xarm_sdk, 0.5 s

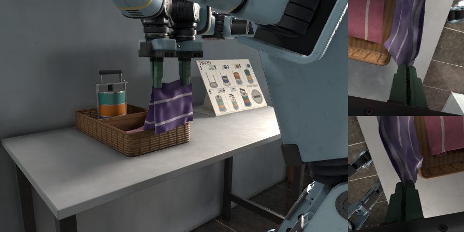R 349 44 217, 0 -2 -100, 94 -35 1, 3. L 385 149 219, 1 1 -100, -94 35 0, 3. Base. Camera -45 816 304, 48 -85 -22, -87 -49 0
right.set_servo_cartesian([349.2, 44.0, 216.9, 179.3, 1.2, 69.5])
right.set_gripper_position(22)
left.set_servo_cartesian([384.6, 149.2, 218.6, -180.0, 0.8, -110.2])
left.set_gripper_position(20)
base.move(0.0, 0.0, 0.0)

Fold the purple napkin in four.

right.set_servo_cartesian([346.0, 45.6, 222.9, 179.3, 1.2, 69.6])
right.set_gripper_position(39)
left.set_servo_cartesian([381.4, 150.9, 224.6, -180.0, 0.8, -110.1])
left.set_gripper_position(0)
base.move(0.1, -0.2, 0.0)
